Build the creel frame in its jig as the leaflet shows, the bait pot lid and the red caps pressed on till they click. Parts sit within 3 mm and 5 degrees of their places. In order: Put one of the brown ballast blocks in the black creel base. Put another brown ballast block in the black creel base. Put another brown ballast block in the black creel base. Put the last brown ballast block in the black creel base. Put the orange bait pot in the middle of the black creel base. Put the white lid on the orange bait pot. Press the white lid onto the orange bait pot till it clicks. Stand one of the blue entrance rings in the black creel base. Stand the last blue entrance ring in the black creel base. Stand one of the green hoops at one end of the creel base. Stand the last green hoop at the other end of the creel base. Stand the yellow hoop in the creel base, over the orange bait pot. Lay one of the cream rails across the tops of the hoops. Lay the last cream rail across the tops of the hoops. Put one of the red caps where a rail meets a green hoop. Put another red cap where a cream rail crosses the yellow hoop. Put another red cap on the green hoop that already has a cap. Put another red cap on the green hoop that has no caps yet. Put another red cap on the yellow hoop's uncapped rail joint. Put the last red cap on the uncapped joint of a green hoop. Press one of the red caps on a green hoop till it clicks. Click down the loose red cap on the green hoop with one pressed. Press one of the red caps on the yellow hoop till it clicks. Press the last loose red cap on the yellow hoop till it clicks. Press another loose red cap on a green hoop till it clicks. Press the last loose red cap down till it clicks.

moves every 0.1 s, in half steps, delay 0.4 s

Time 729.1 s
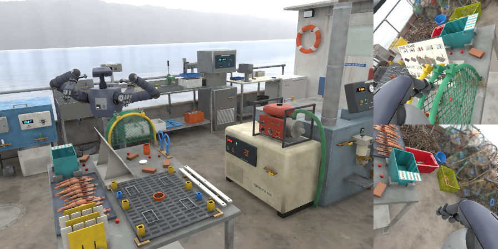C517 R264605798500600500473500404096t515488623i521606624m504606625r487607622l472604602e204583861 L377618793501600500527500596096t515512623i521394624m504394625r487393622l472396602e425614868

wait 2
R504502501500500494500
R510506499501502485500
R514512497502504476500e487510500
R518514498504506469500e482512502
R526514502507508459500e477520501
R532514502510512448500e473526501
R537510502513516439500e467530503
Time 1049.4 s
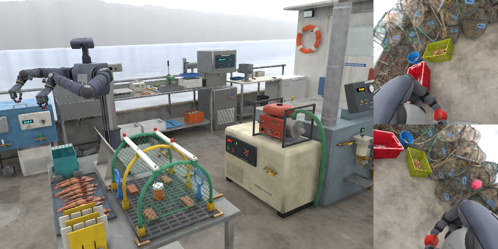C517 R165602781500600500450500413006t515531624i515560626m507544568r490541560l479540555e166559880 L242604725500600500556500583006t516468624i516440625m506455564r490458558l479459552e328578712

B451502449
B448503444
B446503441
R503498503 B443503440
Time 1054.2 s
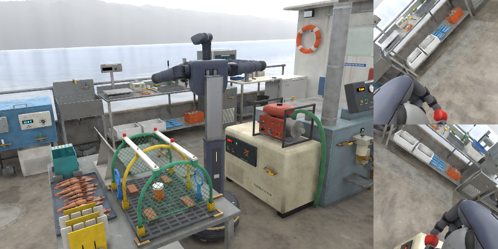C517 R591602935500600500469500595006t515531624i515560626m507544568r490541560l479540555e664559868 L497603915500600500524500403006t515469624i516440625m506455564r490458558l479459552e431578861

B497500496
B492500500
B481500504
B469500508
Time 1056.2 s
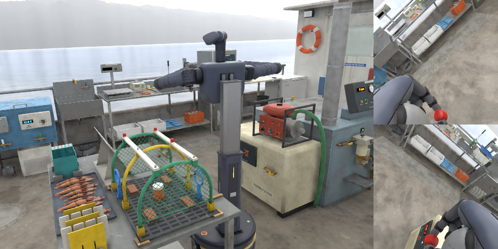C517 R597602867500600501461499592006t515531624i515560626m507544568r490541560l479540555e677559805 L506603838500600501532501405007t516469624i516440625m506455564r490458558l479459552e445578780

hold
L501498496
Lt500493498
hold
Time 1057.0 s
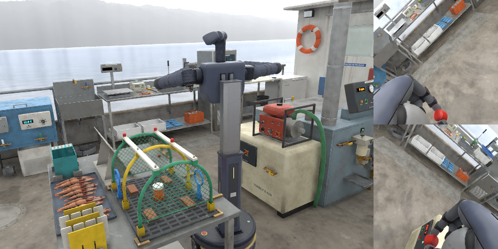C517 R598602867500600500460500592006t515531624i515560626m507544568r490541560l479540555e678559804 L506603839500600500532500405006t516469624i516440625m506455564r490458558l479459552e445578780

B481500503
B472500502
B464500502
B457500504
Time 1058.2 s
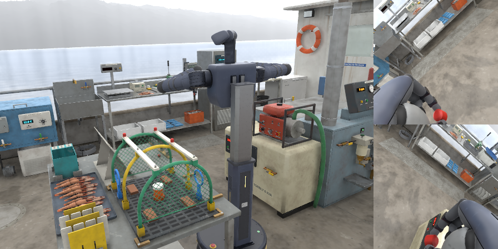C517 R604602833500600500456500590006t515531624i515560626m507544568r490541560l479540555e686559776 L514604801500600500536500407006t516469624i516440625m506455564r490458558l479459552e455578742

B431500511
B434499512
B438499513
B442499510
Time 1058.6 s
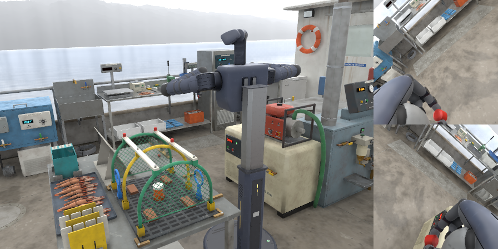C517 R610602805500600500453500588006t515531624i515560626m507544568r490541560l479540555e694559752 L521603770500600500540500408006t516469624i516440625m506455564r490458558l479459552e464578709

B447500508
B453500507
B461500507
B468500506
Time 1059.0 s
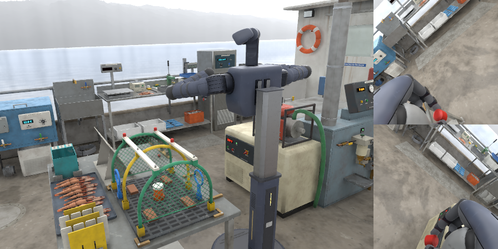C517 R617602780500600500450500587006t515531624i515560626m507544568r490541560l479540555e703559729 L529603742500600500543501410006t516469624i516440625m506455564r490458558l479459552e474578679

Rt502504500i501495499 B476500504
B484500503
hold
Rt500504499 B499500504
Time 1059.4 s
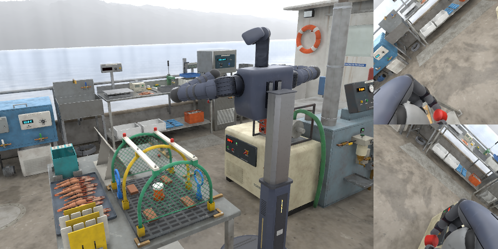C517 R623602763499600500448500585006t515531624i515560626m507544568r490541560l479540555e709559713 L536603722500600501545501411006t516469624i516440625m506455564r490458558l479459552e483578657

B500500509
B500500517
B500500524
B500500530
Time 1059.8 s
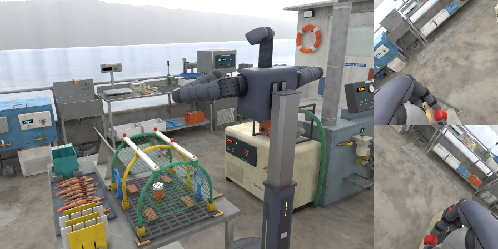C517 R624602758500600500448500585006t517531625i516560626m507544568r490541560l479540555e712559707 L538603717500600501545501411006t516469624i516440625m506455564r490458558l479459552e486578649

R496498495 L496498495 B500500536
B500500542
B500500548
R499500503 B500500553
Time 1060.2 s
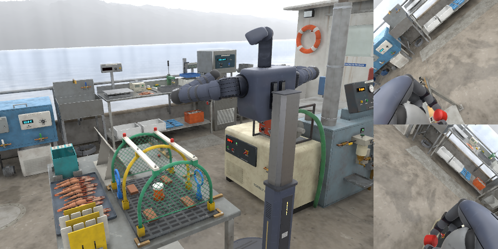C517 R616602759500600500443500582006t516531625i516560626m507544568r490541560l479540555e708559711 L532604714500600500550500413006t516469624i516440625m506455564r490458558l479459552e484578644

L499500498 B500500558
R497498497t499504499 B500500563
B500500568
B500500572
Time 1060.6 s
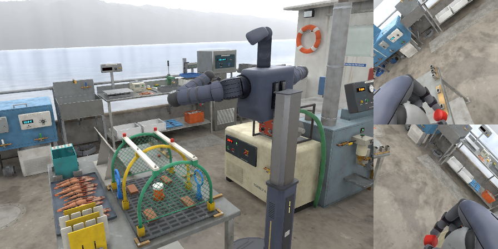C517 R596602759500600500433500574006t516531625i516560626m507544568r490541560l479540555e695559723 L518603703500600500561500421006t516469624i516440625m506455564r490458558l479459552e481578628

L499500498 B500500575
B500500577
B500500580
B500500582
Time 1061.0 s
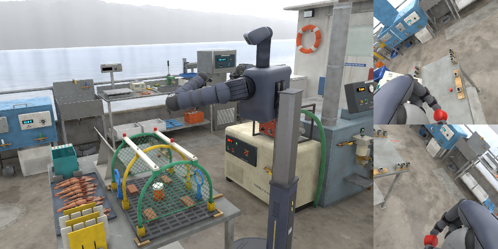C517 R567602753500600500420500559006t516531625i516560626m507544568r490541560l479540555e671559738 L502603683500600500575500434006t516469624i516440625m506455564r490458558l479459552e480578604

B501500584
L499500498 B501500584
B500500585
B500500584
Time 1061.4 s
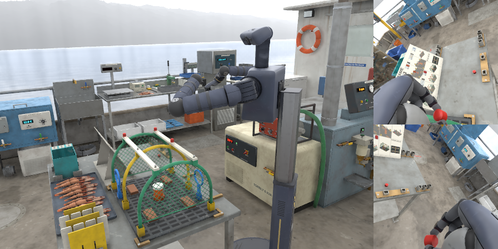C517 R535602740500600500408500539006t516531625i516560626m507544568r490541560l479540555e640559749 L488603656500600500589500454006t516469624i516440625m506455564r490458558l479459552e485578574

B500500583
B500500582
B500500580
B500500577
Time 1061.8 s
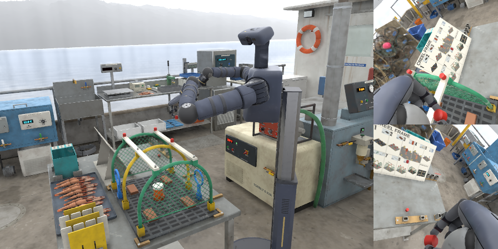C517 R504602717500600500401500514006t516531625i516560626m507544568r490541560l479540555e604559752 L480604624500600500598500478006t516469624i516440625m506455564r490458558l479459552e498578544

B500500573
B500500569
B500500565
B500500561
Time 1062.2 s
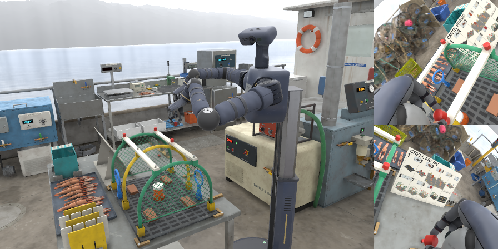C517 R482602688500600500401500489006t516531625i516560626m507544568r490541560l479540555e569559747 L481603592500600500600500503006t516469624i516440625m506455564r490458558l479459552e518578519

B500500556
R501500502 L501500502 B500500550
B500500544
B500500538
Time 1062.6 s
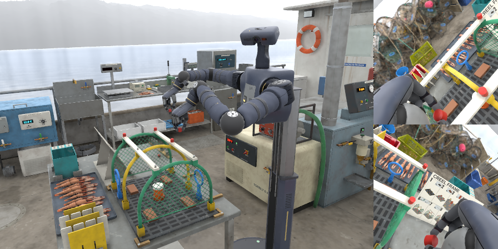C517 R468602660500600500405500469006t516531625i516560626m507544568r490541560l479540555e541559736 L488603566500600500597500523006t516469624i516440625m506455564r490458558l479459552e540578502

B500500532
B500500525
R501500504 L501498502 B500500519
L499498503 B500500512
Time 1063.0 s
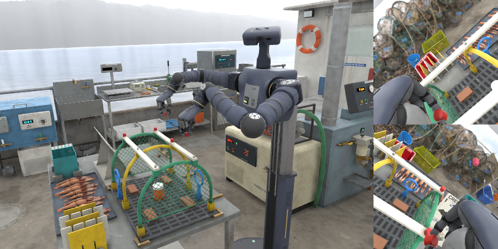C517 R463602639500600500411500455006t516531625i516560626m507544568r490541560l479540555e523559724 L496604549500600500593500537006t516469624i516440625m506455564r490458558l479459552e558578493

hold
L499500503
hold
hold
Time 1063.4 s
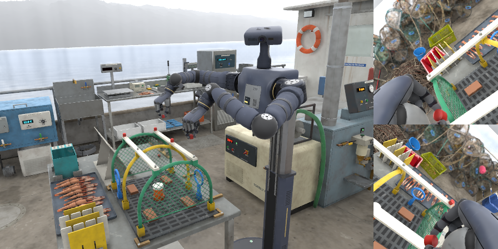C517 R461602629500600500414500449006t516531625i516560626m507544568r490541560l479540555e514559717 L501603541500600500590500544006t516469624i516440625m506455564r490458558l479459552e567578489

hold
hold
L506516487500498500500
L512534479500496500500
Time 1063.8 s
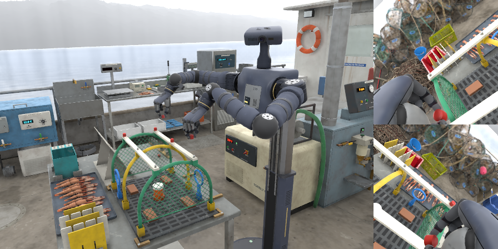C517 R461602629500600500414500449006t516531625i516560626m507544568r490541560l479540555e513559716 L501603541500600500590500544006t516469624i516440625m506455564r490458558l479459552e568578489

L514550478500496500500
L511558483500496500500
L505552490
L501538497
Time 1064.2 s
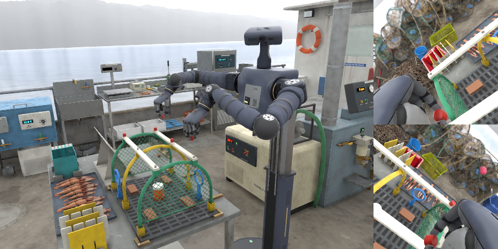C517 R461602629500600500414500449006t516531625i516560626m507544568r490541560l479540555e514559716 L501606540500600500589500545006t516469624i516440625m506455564r490458558l479459552e569579488

L500520500
hold
hold
hold
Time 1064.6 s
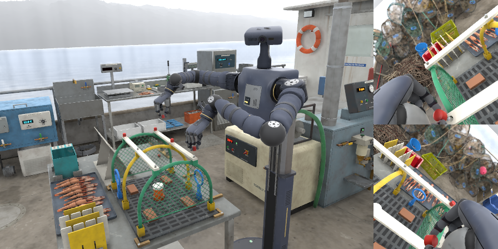C517 R461602628500600500414500449006t516531625i516560626m507544568r490541560l479540555e514559716 L503617537500600500588500547006t516469624i516440625m506455564r490458558l479459552e574585486

L501510497499500503500
L501524496495500504500
L499528498
L500524500
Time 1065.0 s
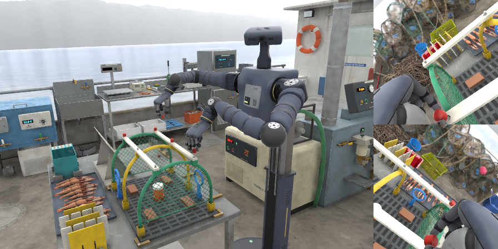C517 R461602629500600500414500449006t516531625i516560626m507544568r490541560l479540555e514559716 L503619537500600500588500547006t516469624i516440625m506455564r490458558l479459552e575586486

L500514500
hold
hold
R492502477503498503500 Lt501495499i501505499
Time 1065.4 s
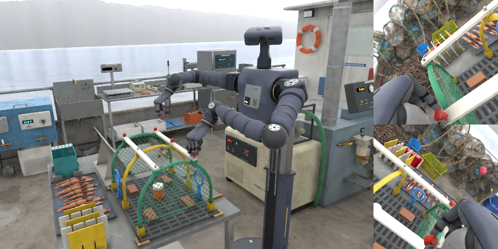C517 R461602629500600500414500449006t516531625i516560626m507544568r490541560l479540555e514559716 L503623536498600498588503547006t516469624i516440625m506455564r490458558l479459552e576588487

R481504451508496506500 Lt500498500i500502500
R471508427513494508500 Lt500501500i500499500
R463508411516492509500 L499498498t500502500i500498500
R463508403517490511500 L499482498t500503500i500497500e493484498
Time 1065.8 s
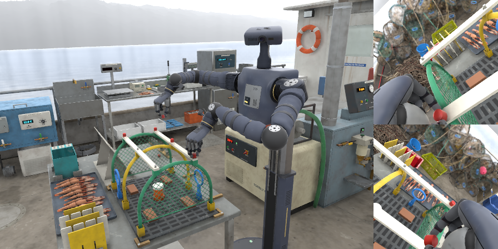C517 R461602628500600500414500449006t516531625i516560626m507544568r490541560l479540555e514559716 L503624536498600497588503547006t516468624i516440625m506455564r490458558l479459552e577589487

R463508403517490511500 L501462497t500504500i499496500
R463508405515492512500e448490391 L506446492t500506500i499493500m500500502r500500502l500501503
R463508405515492514500t500506498e457492394 L512442481500502500500m500503505l500501504
R463506403515490514500t501507498i501493498e466494389 L526452453500504500500i500496500m500501504r500501506l500501503
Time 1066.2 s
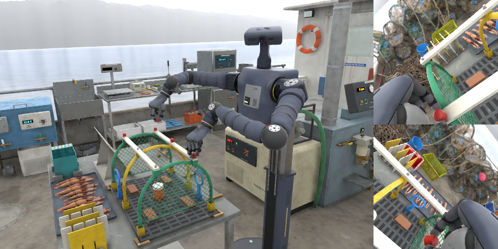C517 R454604612494599510417500444006t515531625i516560626m507544568r490541560l479540555e501558702 L503624536498600498588503547009t515470624i516438626m506455564r490458558l479459552e577589487

R463510403515490514500t501508498i501492498m500500499r500500499l500501499e476498392 L541470427502504499500
R462510401515490514500i501491497m500500498r500501498e484502391 L548482412502506499500i500499500m500500502r500501504l500500502
R464510402513492514500t500508498l500501498e492502389 L549484409502506499500m500500502r500500502
R472532423511494513500m500500498e499514410 L550490411502506499500m500500502r500500502
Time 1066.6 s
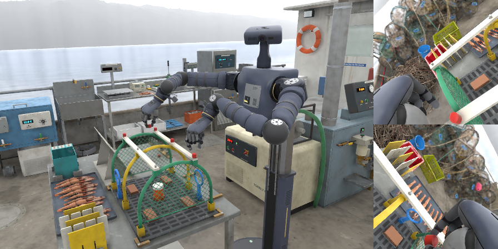C517 R445605592484596521421500439006t516531624i516560626m507544568r490541560l479540555e489557679 L504612533498600497589503546017t515476624i515431626m506457568r490458560l478460555e577583484

R478548448508494510500i501492498r500500499e502520432 L547490416502506499500m500500502l501500502
R485550475e501522466 L546486417502506499500m500500502
R494542496 L546488417502506499500m500500502
R499524503t500507499i501493498 L544488419m500500502l500501501
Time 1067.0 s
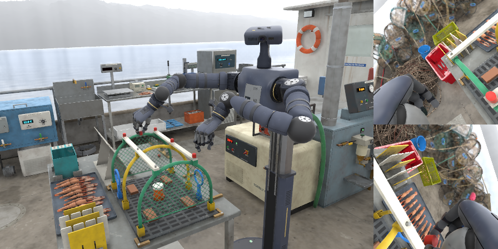C517 R437608571474592530425500434005t516531624i516559626m507544566r490542558l478541553e485557654 L515609514499600499591502542019t515477624i515429626m506457570r490459565l478460557e596578475

Rt500505499i501494498m500500501l500500501 L541490427500504500500m500500502
Rm500500502r500500501l500499501 L531494443
Rr500499502l500499502 L521494461502502499500
Ri501495499m499500502 L509498482
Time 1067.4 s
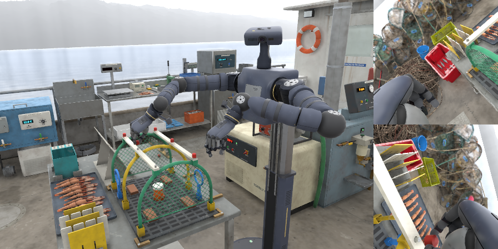C517 R434618566470590532426500432005t515531624i515560626m507544565r490542558l478541552e486561645 L525606495499600500592501538019t515477624i515429626m507457572r490459566l479460559e618573471

L501500496
hold
R501500502
hold
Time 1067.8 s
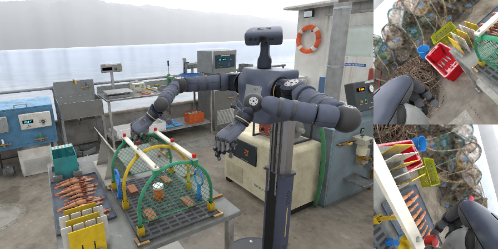C517 R434618566470590532426500432006t515531625i516560626m507544567r490541559l478540554e486562645 L531605484499600501593500537019t515477624i515429626m507457574r490459566l478461560e631568471

hold
hold
L501500502
R500500500 L501500502
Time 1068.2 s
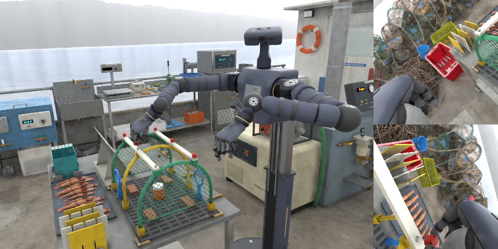C517 R434618566470590532426500432006t515531625i516560626m506544568r490541560l478540554e486562645 L531605484499600501593500536019t515477624i515429626m507457574r490459566l478461560e631568472

hold
hold
R500512500499500504500
R500524500498500505500
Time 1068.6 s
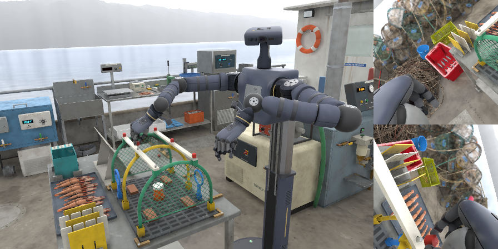C517 R434618566470590532426500432006t515531625i516560626m506544568r490541560l478540554e486562645 L531605484499600501593500536019t515477624i515429626m507457574r490459566l478461560e631568472

R500528500497500503500
R498524501
R499516503
hold
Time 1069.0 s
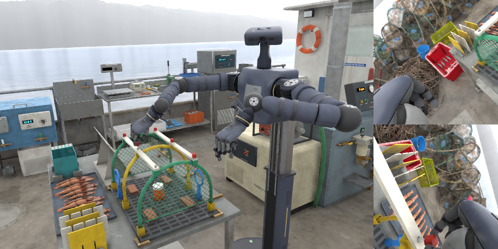C517 R434620566469590532427498432006t515531625i516560626m506544568r490541560l478540554e486562645 L531605484499600501593500536019t515477624i515429626m507457574r490459566l478461560e632568472

hold
R502500499
Rt500504499i500495499
Rt500501500i500498500
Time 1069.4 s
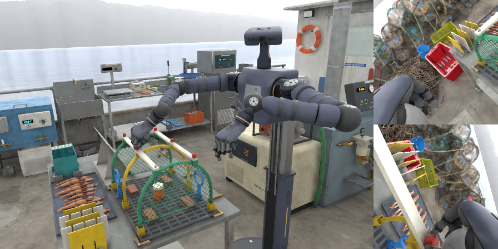C517 R434624566468590530426497432006t515531624i516560626m506544568r490541560l478540554e486565645 L531605484499600501593500536019t515477624i515429626m507457574r490459566l478461560e632568472

Rt500499500i500501500
Rt500498500i500502500
Rt500496500i500503500
Rt500495500i500504500
Rt500491500i499511499m500500502r500500502l500500502
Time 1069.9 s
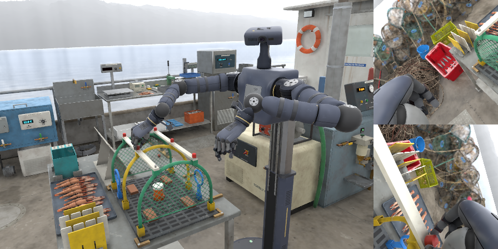C517 R434624566468590530426497432007t515531625i515561627m506544568r490541560l478540554e486565645 L531605484499600501593500536019t515477624i515429626m507457574r490459566l478461560e632568472

Rt500494500i499509499r500498503l501499503
Rt500497500m500500502r500498503
Ri500501500m500500502r500499503l501499503
Rm500500502l500500502
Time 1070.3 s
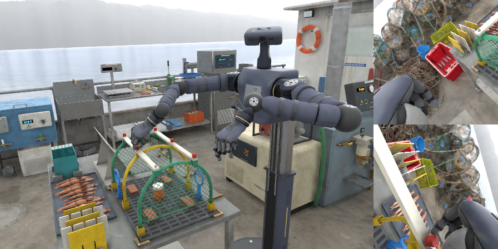C517 R434624566468590530426497432013t515526625i516564627m506544568r490541560l478540555e486565645 L531605484499600501593500536019t515477624i515429626m507457574r490459566l478461560e632568472

Rm500500502
R500496500m500500502r500501501l500500501
R500478500m500500502r500501501
R499458504m500500502
R498444518m500500502r500500501
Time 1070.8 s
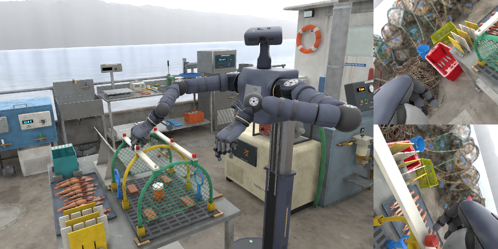C517 R434624566468590530426497432021t515522625i515572626m506544571r490539565l479539559e486565645 L531605484499600501593500536019t515477624i515429626m507457574r490459566l478461560e632568472

R496444537500502500500e497466535 Le500498500
R492466568500506500500
R486490596500510500500
R484504609500510500500
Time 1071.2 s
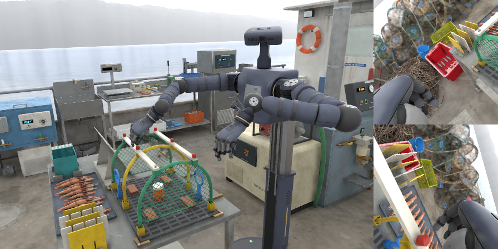C517 R434618566468590530427497432021t515522625i515572626m506544573r490540566l479539560e486563646 L531605484499600501593500536019t515477624i515429626m507457574r490459566l478461560e632568472

R485508611501510497500e511498587
R484508609501510497500e514498584
R486506606500510500500e522500581
R488508606500508500500e523502581
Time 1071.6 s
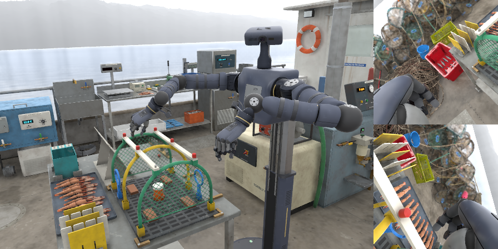C517 R432612582469590532423496436021t515522625i515572626m506543574r490540566l479539560e486559658 L531605484499600501593500536019t515477624i515429626m507457574r490459566l478461560e632568472

R486508606502510499500e528504575
R484506607502510499500e533500573
R484510609500510500500e535502571
R484506607500510500500e535504566
